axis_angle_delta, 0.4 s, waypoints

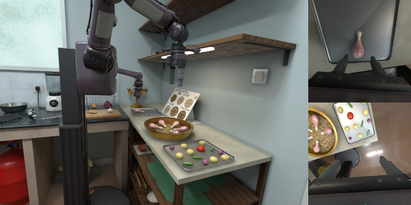R 420 -290 374, 0 0 -100, 0 -100 0, 110. L 314 576 98, 0 -1 -100, -6 -100 1, 60. Base. Camera 203 -962 410, 18 97 -19, 98 -17 5

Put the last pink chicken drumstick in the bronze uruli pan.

right position: 0.1 0.0 -0.1
left position: -0.6 1.0 -2.4; rotation: 0.42 0.27 -0.86 1.2
base: 0.0 0.0 0.0
